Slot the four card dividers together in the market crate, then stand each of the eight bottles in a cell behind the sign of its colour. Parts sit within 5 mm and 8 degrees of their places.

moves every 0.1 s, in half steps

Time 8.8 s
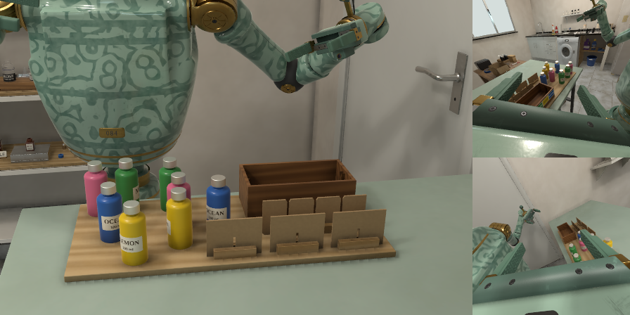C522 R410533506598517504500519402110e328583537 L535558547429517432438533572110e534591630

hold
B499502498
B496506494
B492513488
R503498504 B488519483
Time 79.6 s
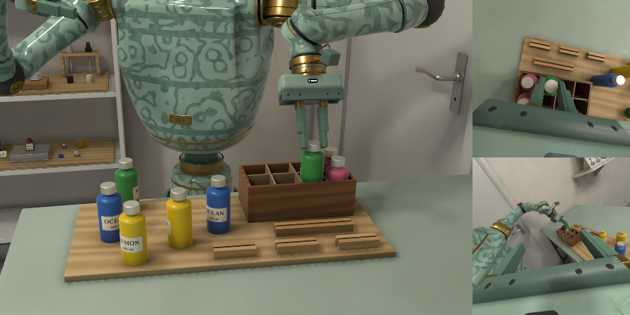C522 R429533539595517474471519406110e360583592 L535593496506588452401499487024e593536557

L501546503
L499534502
L499522502
L499512502
hold
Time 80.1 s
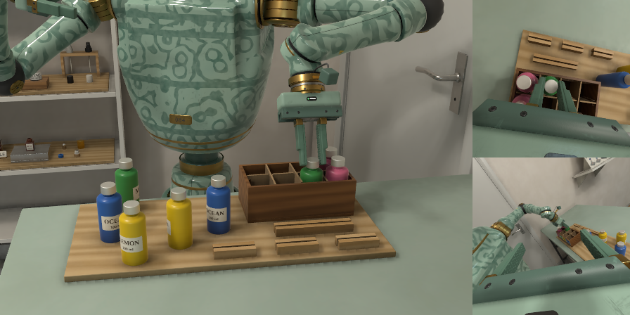C522 R429533539595517474471519406110e360583592 L535600496506587452401500487024e593538556

hold
L502502501
L500500500500500500500
hold
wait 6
L500498500500500500511
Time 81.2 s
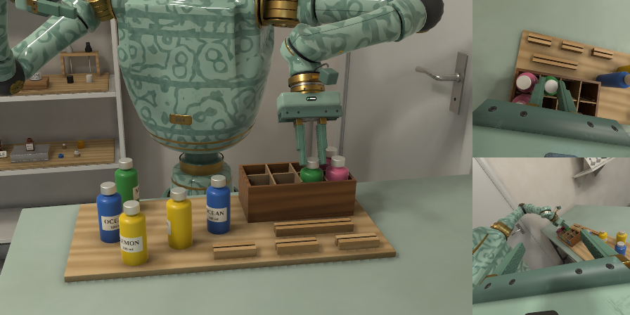C522 R429533539595517474471519406110e360583592 L535600496506587452401500487025e593538556

hold
hold
L499488502
L499468502
L473462504500506500500
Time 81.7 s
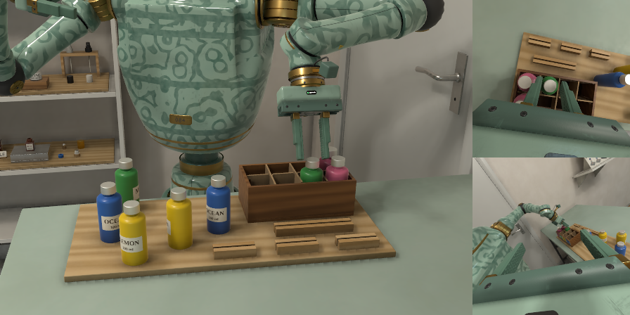C522 R429533539595517474471519406110e360583592 L534596496506587452401499487035e593537557

L429472505500514500511
L398486504500520500500
L384494503500524500500
L383498505500524500500e426480430
L384498508499524502500e419482436
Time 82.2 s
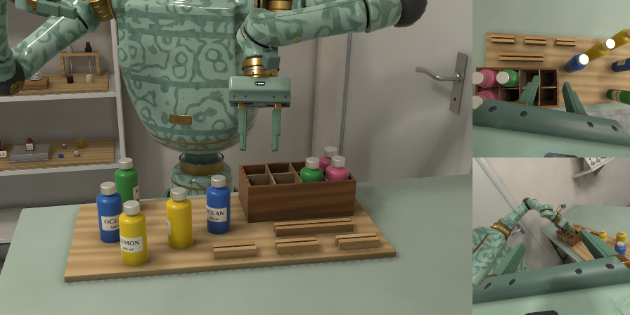C522 R429533539595517474471519406110e360583592 L507593496497587452400500506046e579532541

L384500508499524502500e420486443
L385500506500524500500e415492447
L385500506502524501500e414496453
L384498508501526503500e416500461
L386498509499526502500e415498468
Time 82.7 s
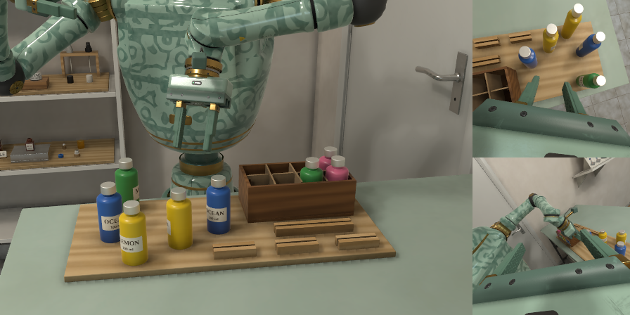C522 R429533539595517474471519406110e360583592 L476593497486588454404500528046e556530528

L387498507499524502500
L392498505499522502500
L401498506499520502500
L425500505499516502500
L451498503499512502500
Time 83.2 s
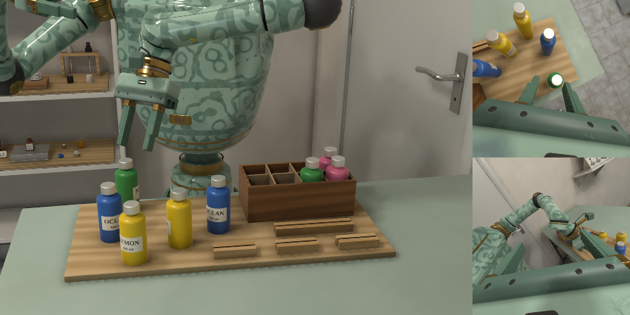C522 R429533539595517474471519406110e360583592 L452593498478587456410500544046e535531523

L474498502
hold
hold
L500498500
hold
hold
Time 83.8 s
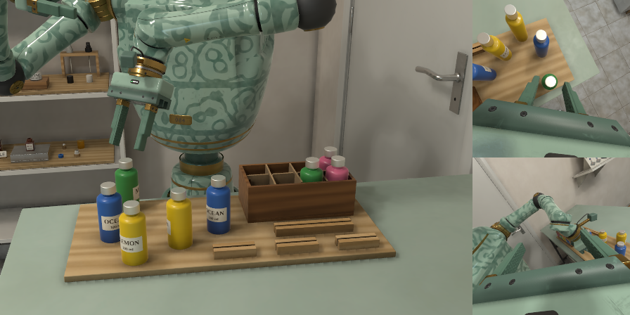C522 R429533539595517474471519406110e360583592 L449593498477587456411500546046e532532522

L500502500
L497512496
L495522493501502498500
L493528492
L494526494
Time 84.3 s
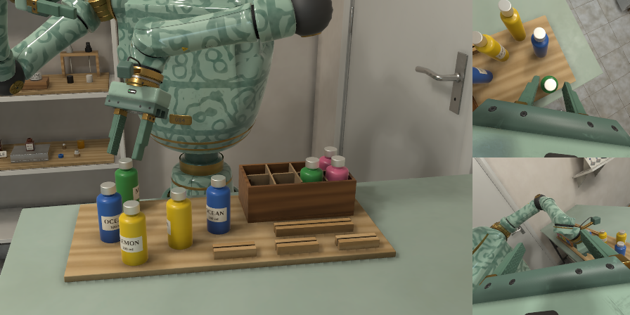C522 R429533539595517474471519406110e360583592 L448598497477587457412500547046e530534522

L496522498
L500518500
hold
hold
hold
L500500500500500500474
